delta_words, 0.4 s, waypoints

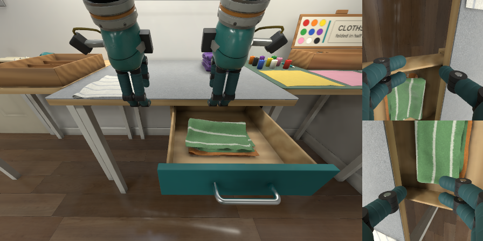R 81 120 295, 1 90 43, -1 43 -90, 40, tips 0 -29 146, 12 28 147, -12 28 147. L -90 121 296, 0 90 44, 0 -44 90, 41, tips 0 29 145, 12 -28 147, -12 -28 146. Base. Head 0 35. Camera 977, 0 57 82, 100 0 0

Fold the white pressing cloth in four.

R right 0 close 1t500500500i500500500m500500500 L right 0t500500500i500499499m500500500 B500567500
